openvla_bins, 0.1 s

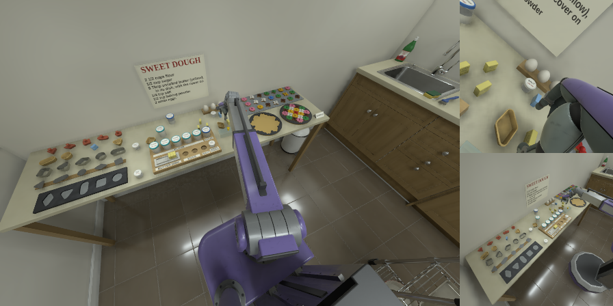R -47 -263 1072, 0 60 80, -43 -72 54, 35, tips 15 10 122, 15 85 123, 6 36 87, -8 31 78, -18 32 70. Base. Camera 811, 0 -60 -80

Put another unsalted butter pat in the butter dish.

137 126 138 128 128 128 95 128 128 128 128 128 128 128 128 128 128 128 128 128 128 128 128 128 128
